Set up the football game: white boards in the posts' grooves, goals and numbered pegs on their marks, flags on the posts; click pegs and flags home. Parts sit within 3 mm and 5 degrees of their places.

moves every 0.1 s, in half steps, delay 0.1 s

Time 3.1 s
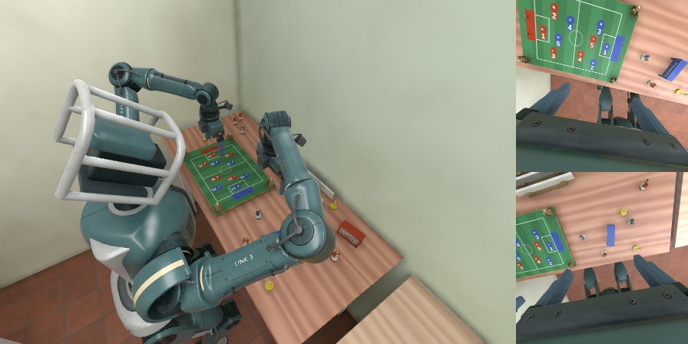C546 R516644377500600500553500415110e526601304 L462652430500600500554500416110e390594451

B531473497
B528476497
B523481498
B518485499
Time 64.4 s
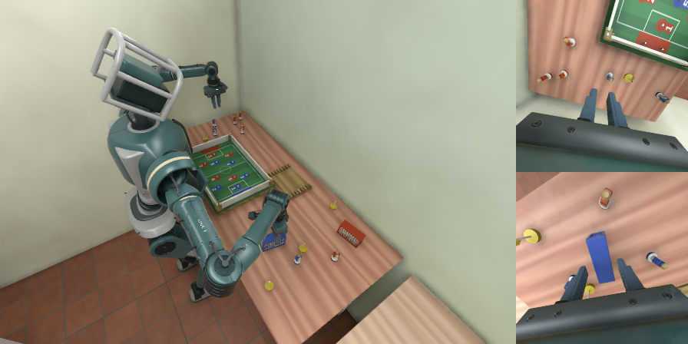C546 R518712367500600499466500594054e480645304 L445683557500600500418500443019e370635545

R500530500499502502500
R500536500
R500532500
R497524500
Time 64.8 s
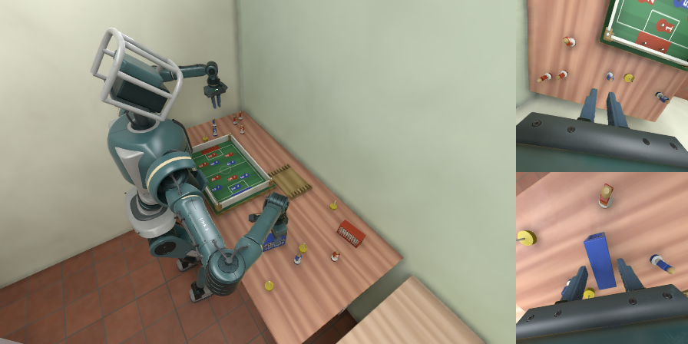C546 R518718367499600499467501594054e482644305 L445683557500600500418500443019e370635545

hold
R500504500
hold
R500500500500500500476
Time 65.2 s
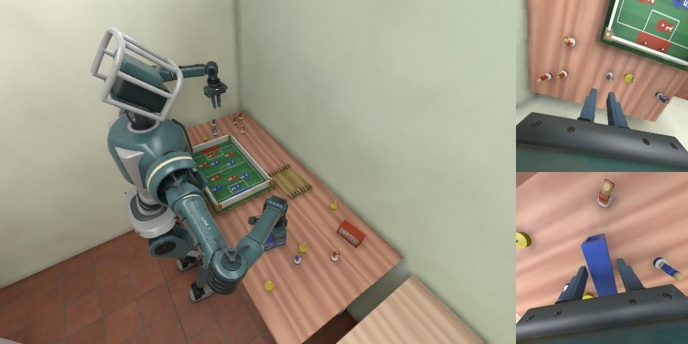C546 R518721367499600499467501594054e483644306 L445683557500600500418500443019e370635545

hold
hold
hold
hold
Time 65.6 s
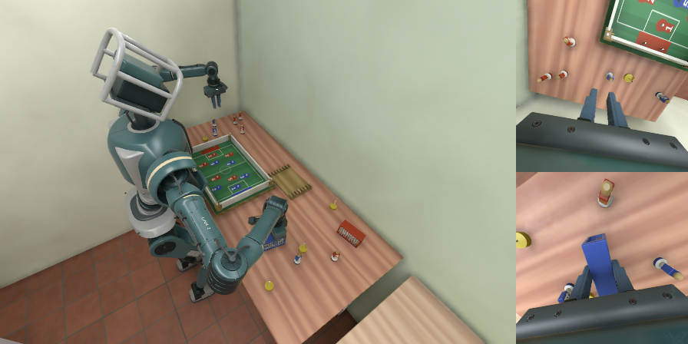C546 R518721367499600499467501594036e483644306 L445683557500600500418500443019e370635545

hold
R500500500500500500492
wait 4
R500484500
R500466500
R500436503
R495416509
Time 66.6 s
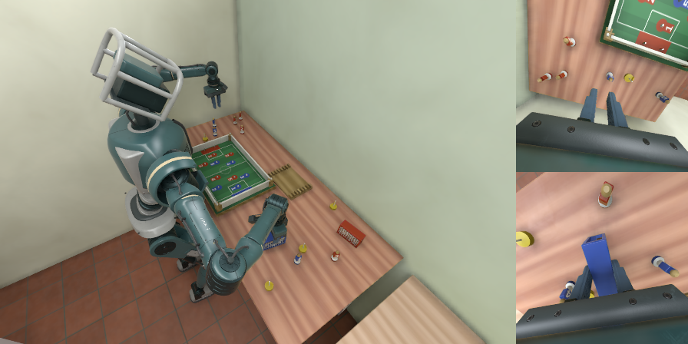C546 R518717368499600499467501594035e482644305 L445683557500600500418500443019e370635545

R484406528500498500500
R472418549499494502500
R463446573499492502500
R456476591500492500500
